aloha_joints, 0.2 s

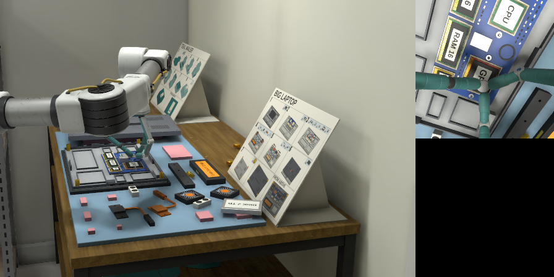R joints 109 33 -83 96 -87 99 -109, 571 -64 34, 0 0 -100, 99 -14 0, 12, tips 0 -13 167, 10 6 167, -11 6 167. Torso joints 162. Base. Camera 255 -1649 553, 31 91 -27, 95 -32 1
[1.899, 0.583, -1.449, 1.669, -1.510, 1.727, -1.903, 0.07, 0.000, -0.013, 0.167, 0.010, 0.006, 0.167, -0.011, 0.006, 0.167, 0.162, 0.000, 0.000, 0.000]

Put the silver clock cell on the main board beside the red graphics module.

[1.897, 0.489, -1.446, 1.590, -1.516, 1.720, -1.991, 0.00, 0.000, -0.010, 0.165, 0.007, 0.004, 0.165, -0.009, 0.003, 0.165, 0.162, 0.000, 0.000, 0.000]
